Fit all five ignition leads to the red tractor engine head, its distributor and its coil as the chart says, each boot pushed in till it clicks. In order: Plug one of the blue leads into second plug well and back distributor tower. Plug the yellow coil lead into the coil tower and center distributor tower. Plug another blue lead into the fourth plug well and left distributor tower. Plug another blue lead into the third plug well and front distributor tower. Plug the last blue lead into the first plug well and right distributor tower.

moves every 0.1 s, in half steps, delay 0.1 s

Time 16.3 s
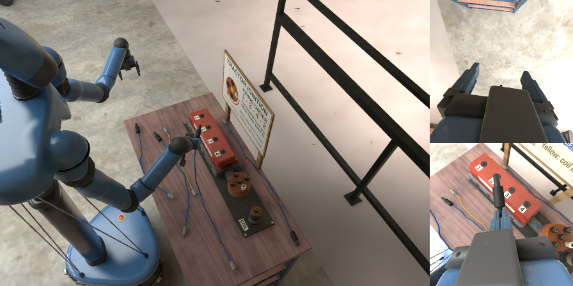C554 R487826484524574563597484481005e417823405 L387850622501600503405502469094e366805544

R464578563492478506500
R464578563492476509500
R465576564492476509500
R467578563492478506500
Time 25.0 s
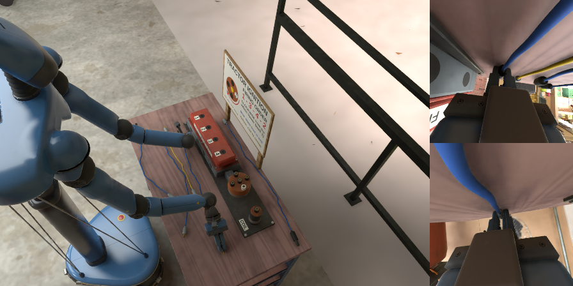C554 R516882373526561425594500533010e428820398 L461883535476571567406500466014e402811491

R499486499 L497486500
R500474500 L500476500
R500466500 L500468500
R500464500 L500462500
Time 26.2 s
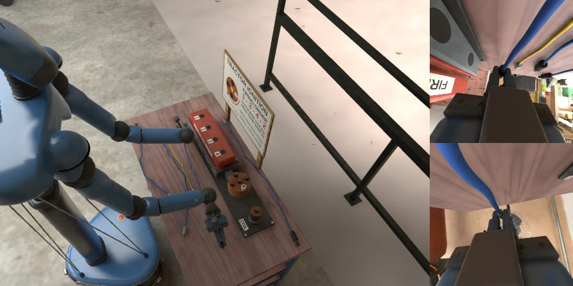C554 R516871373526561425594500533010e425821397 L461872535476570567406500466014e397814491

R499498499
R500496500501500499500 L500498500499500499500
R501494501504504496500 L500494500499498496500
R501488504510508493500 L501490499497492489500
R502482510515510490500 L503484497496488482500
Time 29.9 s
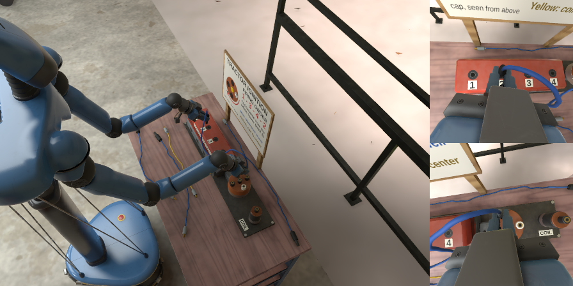C554 R545840451557579525543497410010e440813407 L500838530566573517524500403014e388818499

R500512500 L499512499
R500508500 L500508500
L500504500500500500500
hold
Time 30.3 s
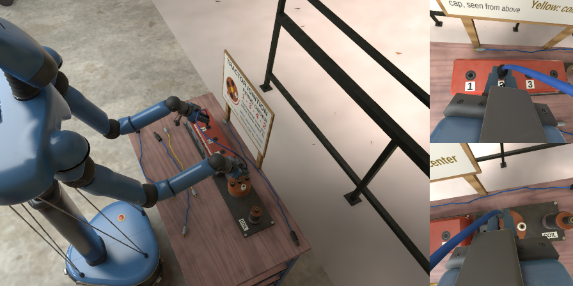C554 R545843451559576526542498409014e438814407 L501841530569571517524500403018e386819498

hold
hold
hold
hold
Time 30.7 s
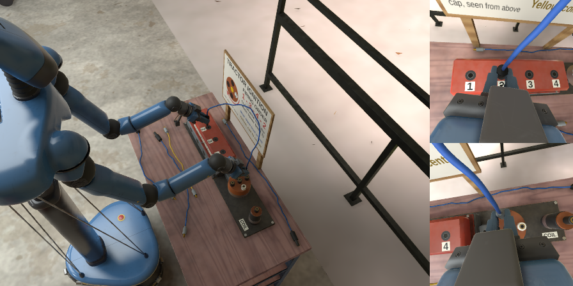C554 R545843451559577526542498409016e438814407 L501841530569571517524500403020e386819498

hold
hold
hold
hold
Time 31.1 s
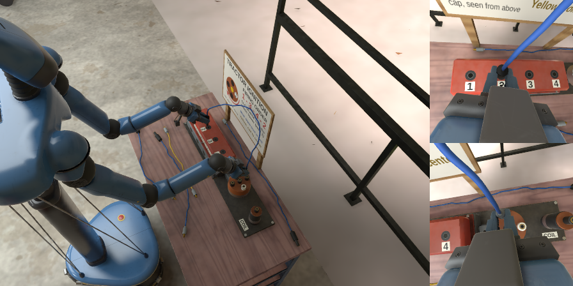C554 R545843451559577526542498409016e438814407 L501841530569571517524500403021e386819498

R501502499 L501502499
R504504496501500499500 L504504496
R506506494 L506504494
R506508494501500501500 L507506493
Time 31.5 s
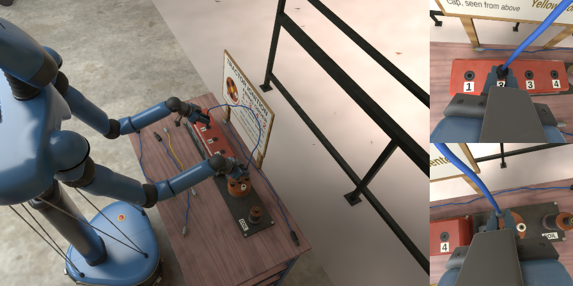C554 R546844451559576526542498409016e438814406 L501842529569571517524500403021e386819498

R506508494 L504508493
R504508496503500500500 L501508496
R501508499 L500508500
R500508500500500500500 L500508500
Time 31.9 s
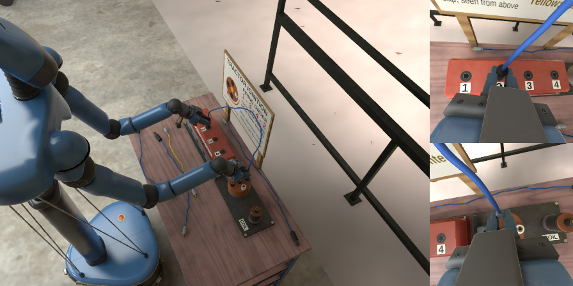C554 R547846449559576527542500409016e439814406 L502844528569571517524500403021e387819498

R499510501 L500510500
R499512501499500501500 L500512500
R500514500 L501510501
R499514499 L501508501
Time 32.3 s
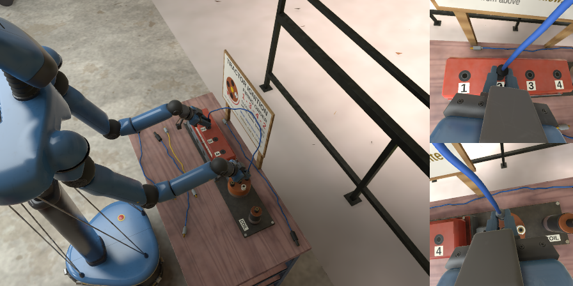C554 R548847450559576527542500409016e439814406 L502846528569571517524500403021e386819498

hold
hold
R500520500
R500528500
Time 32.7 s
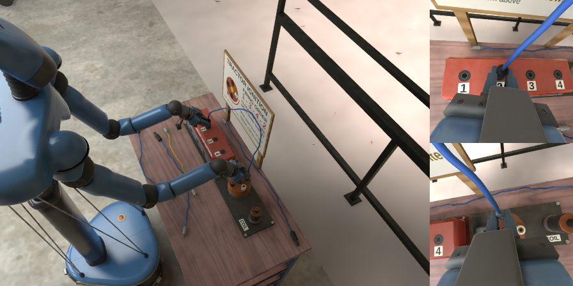C554 R548847450559576527542500409016e439814406 L502846528569570517524500403021e386819498

R500532500497500506500 L503506500
R500534500 L504506501
R500540500497500509500
R500542500
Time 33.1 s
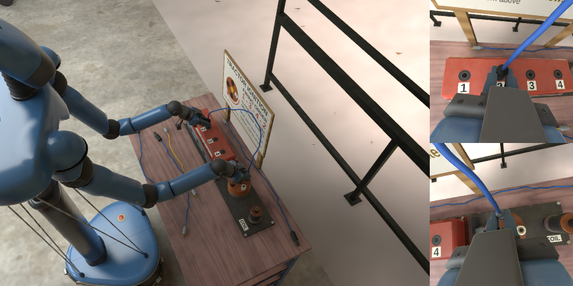C554 R548849450560575527542499409016e439814406 L502846528569570517524500403021e386819498

R500542500 L507506501
hold
hold
hold
R501544501496500510500
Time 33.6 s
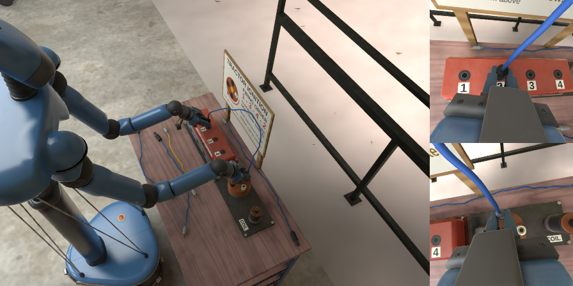C554 R548849450559576527542500409016e439814406 L502846528569570517524500403021e387819498

R501546501
R501550501 L509506503
R503550500
R503550500
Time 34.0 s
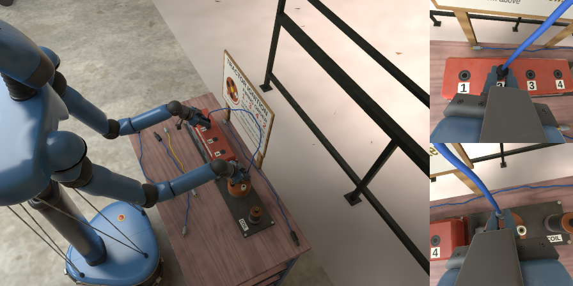C554 R548849450559576527542499409016e440813406 L502846528569570517524499403021e387819498

hold
R501548501496500510500
R501548501
R501544501
R500526500497500506500 L504514501
R500508500500500503500 L503524500
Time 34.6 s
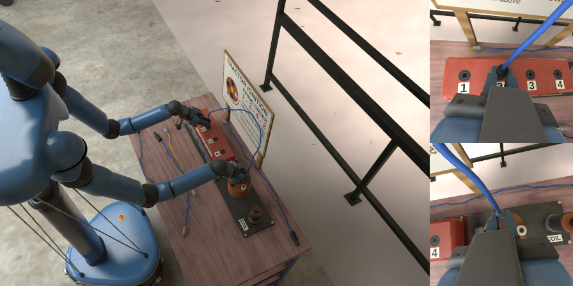C554 R548850450559576527542499409016e440813406 L502846528569570517524499403021e387819498

R500504500 L501532499
R501504501 L500534500500500503500
R503504503 L501536501499500504500
L503542503499500507500
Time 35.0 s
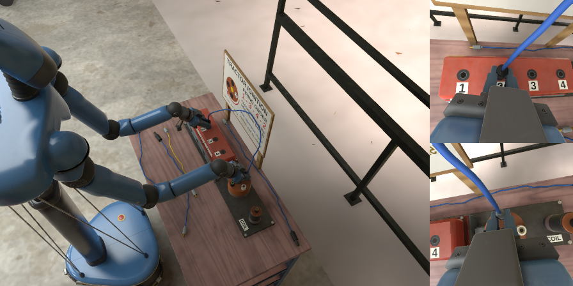C554 R548850450559576527542500409016e439814406 L502848528570570518525500403021e386819497

R504504504 L504548501497500509500
L504550501
L504550501497500509500
hold
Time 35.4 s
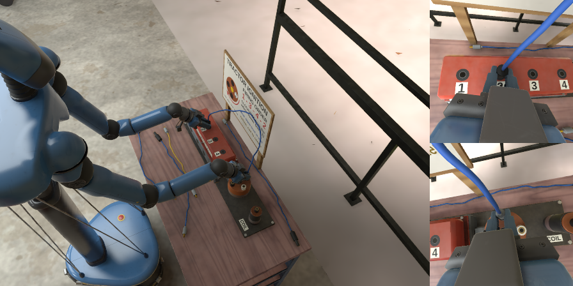C554 R548850450559576527542500409016e439813406 L502849528570570518525500403021e386819497

hold
hold
L503544500497500509500
R506506503 L504548501
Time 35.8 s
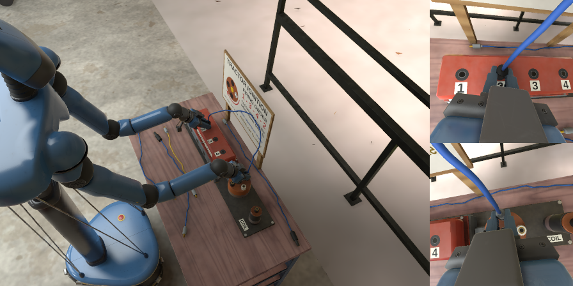C554 R548850450559576527542500409016e439814406 L502850528569570518525500403021e386819497

L504550501496502510500
L504550501
hold
L503548500497500509500
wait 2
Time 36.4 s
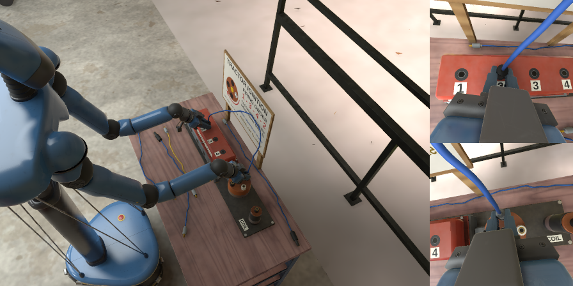C554 R548850450559576527542500409016e440813406 L502851528569570517524500403021e386819498

R503504503499500501500 L503532500497500506500
R500500500 L500518500499500504500
R500498500500500500500 L500506500499500501500
R499494499 L500496500500500500500
L501494499
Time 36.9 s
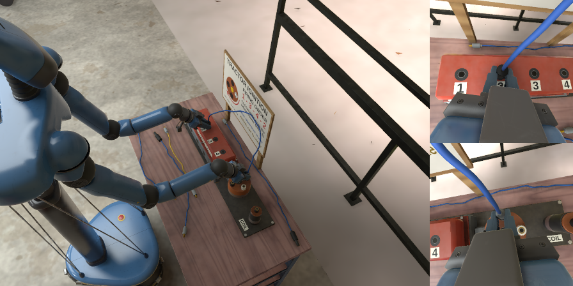C554 R548850450559576527542500409016e439814406 L502851528569570517525500403021e385819497

hold
hold
R499496499500500500510 L500496500501500499510
R499498499500500500509 L499498499501500499509
R494494497 L496494499
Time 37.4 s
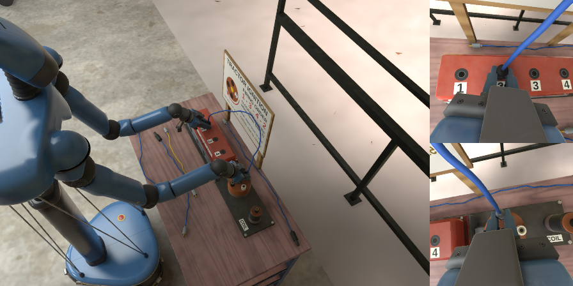C554 R548850450559576527542500409016e438814406 L502851528569570517525500403021e385819497

R490490496499498499500 L489490497
R483482492496496499500 L469484495
R474482489493492501500 L449474492500500500515
R473486490487488502500 L431466494
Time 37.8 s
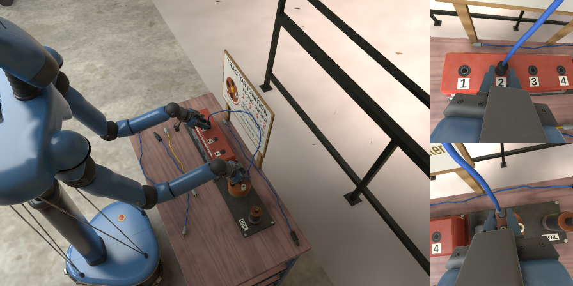C554 R546847449559576527544498410025e437815405 L498848528569570518524500403030e383820496

R477490492482482502500 L419464496503502503500
R479494493479480502500 L415462504510504507500
R479496493477478503500 L412460509516508510500
R476498493476478504500 L412462515520510514500
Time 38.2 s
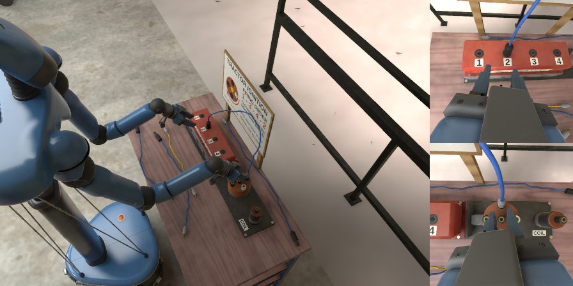C554 R540845447555580524556486418025e436816405 L480839527567571520522506403046e370824494

R476494493475478503520 L418466518523512520500
R474494495475478503500 L428474519523516522500
R473496496475478503500 L438482520523516525500
R473498496475480503500 L446492520520516528500
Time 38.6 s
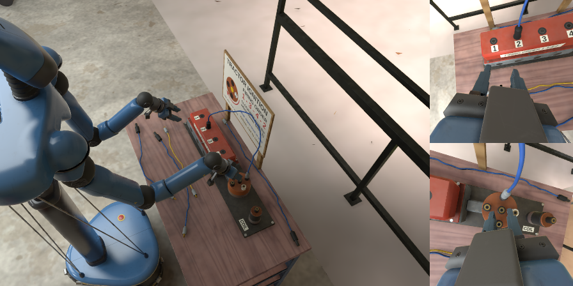C554 R535844445549586517569473433033e435816406 L463832531559577525509524403046e363826492

R473498496475480503500 L454498519517518528500
R470498496476480504500 L462504516517518528500
R467500499475480506500 L466510514517518528500
R466500500473480504500 L470514513517518528500
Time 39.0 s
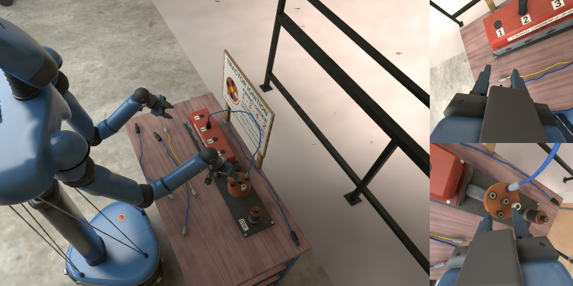C554 R528843445545589507579464451045e434816408 L453832535546584529490537408046e363825493

R465500499473480504500 L475518514514518528500
R462504499473482504500 L479522513514518528500
R462506502475482506500 L480524511513518530500
R460508503475482506500 L485526510513518530500
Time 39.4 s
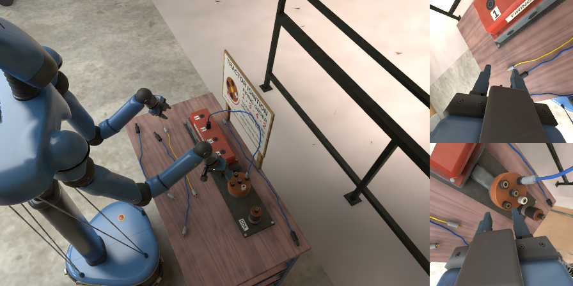C554 R520844445542591495587459472045e431817410 L448837538531589534468543416046e365825493

R459510502473482507500 L487528510512518528500
R456514502473482507500 L487530510512518528500
R455516503473482507500 L489532509510518530500
R453518505473484507500 L490532507512518531500
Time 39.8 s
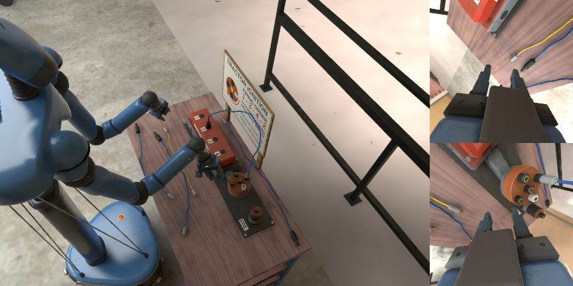C554 R511847445539591482591460493045e427818411 L445843540516591538447541425046e367825494

R452522503472484509500 L493532507512518531500
R452526503473484510500 L494534509510518530500
R452528506473484510500 L496534507510518530500
R452530506475484512500 L494534506510518530500
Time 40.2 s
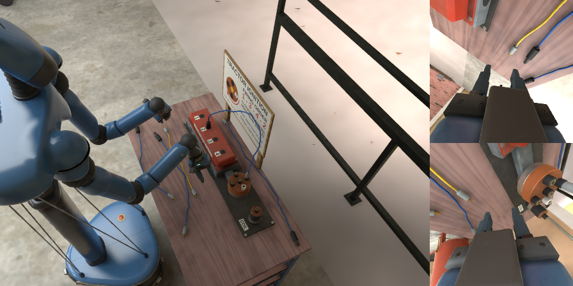C554 R500852446536588468593466513045e422819413 L443851542500590544429531437046e370824494

R452532503473484513500 L494532506509516531500
R456534502473484513500 L496532507509516531500
R459536502475486514500 L499532507509516531500
R465538502476486516500 L497536506507516530500
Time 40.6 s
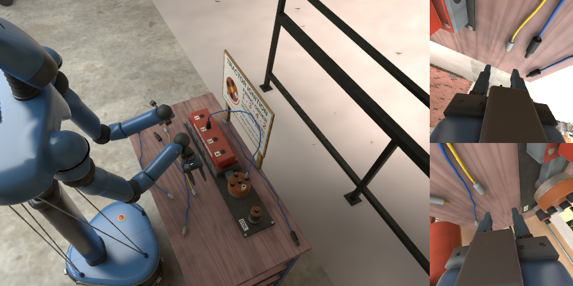C554 R490859447532583454593480530045e418820414 L442858544485584552416516449046e374823494

R470540499478486514500 L497538506507514527500
R477540497480488514500 L497542509507510521500
R486538494485490513500 L497544509504508516500
R493530496492494509500 L497536509
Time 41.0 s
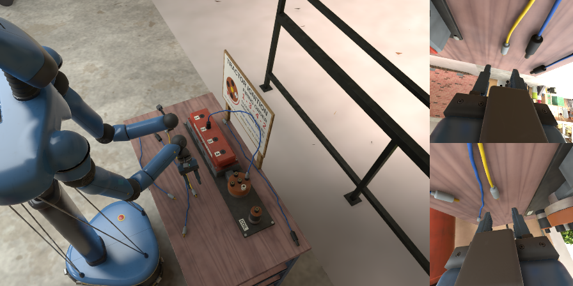C554 R484868446529578444591496541045e417820417 L442867545475578558409502458046e378822494

R497522494497498503500 L497526506500502503500
R500514497 L497516503
L499506501
R500500500
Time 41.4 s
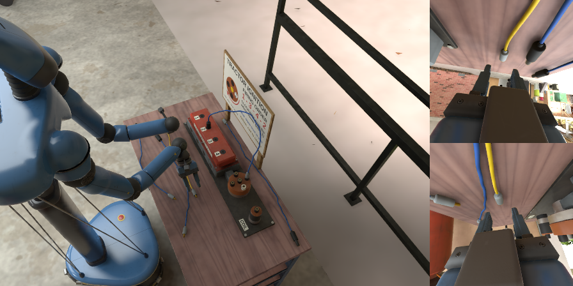C554 R483873446528577442590500543045e418819417 L441873546474577559409500459046e379822494

R500500500
hold
hold
R500506497499500501488 L500506500500500500488
R500512497 L500512500
